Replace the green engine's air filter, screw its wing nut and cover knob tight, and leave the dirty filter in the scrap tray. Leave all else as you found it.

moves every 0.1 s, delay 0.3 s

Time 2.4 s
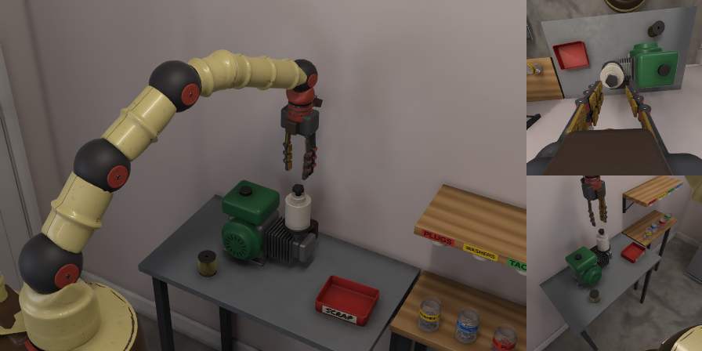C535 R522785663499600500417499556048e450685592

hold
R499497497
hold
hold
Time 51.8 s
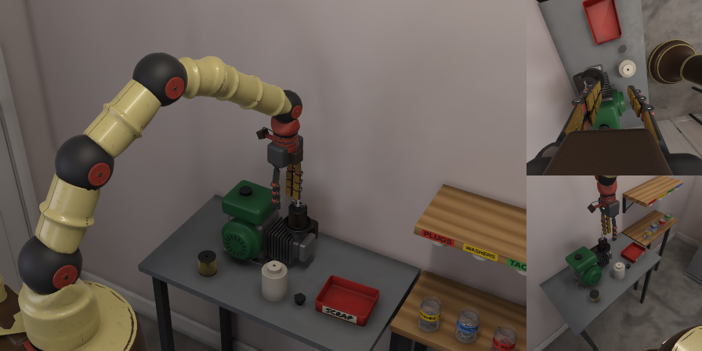C535 R514795646500600500427500432056e444676583

R510528515501531500500
R504522505501516499500
R501512499501505499500
R499504497
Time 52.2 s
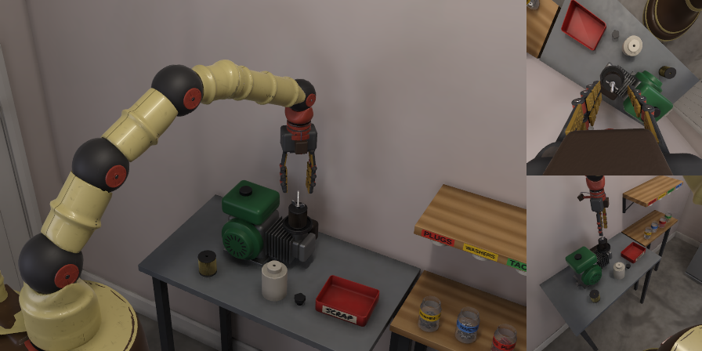C535 R522799660499600499400499493056e451688592

hold
hold
hold
R500499499
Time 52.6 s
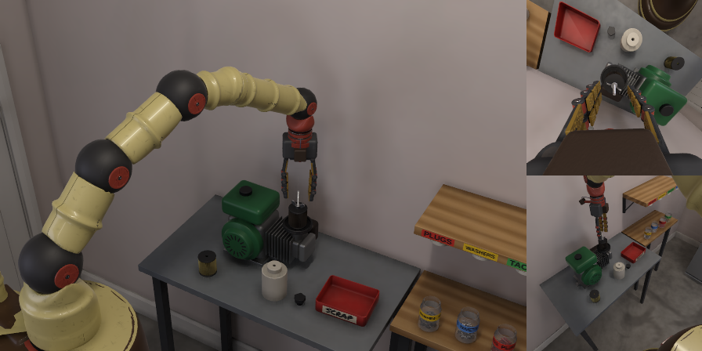C535 R523804661500600500400500502056e452692594

hold
R499499499
hold
hold
hold
